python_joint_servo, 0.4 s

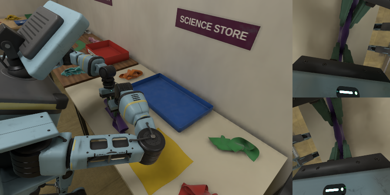R joints 105 31 -79 110 86 -79 -5, 450 -40 70, -6 33 -94, 98 -14 -12, 12. L joints 117 27 -94 101 101 -72 -26, 459 29 70, -17 -29 -94, -98 14 13, 12. Torso joints 361. Base. Camera 125 -643 714, 53 58 -62, 75 -66 2
right.servo_j([1.829, 0.544, -1.384, 1.913, 1.508, -1.378, -0.079])
right.gripper.move(0.012)
left.servo_j([2.044, 0.467, -1.636, 1.759, 1.757, -1.260, -0.449])
left.gripper.move(0.012)
torso.move(0.361)
base.move(0.000, 0.000, 0.000)

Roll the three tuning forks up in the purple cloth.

right.servo_j([1.774, 0.529, -1.367, 1.833, 1.654, -1.403, -0.133])
right.gripper.move(0.008)
left.servo_j([2.010, 0.436, -1.649, 1.671, 1.902, -1.329, -0.501])
left.gripper.move(0.008)
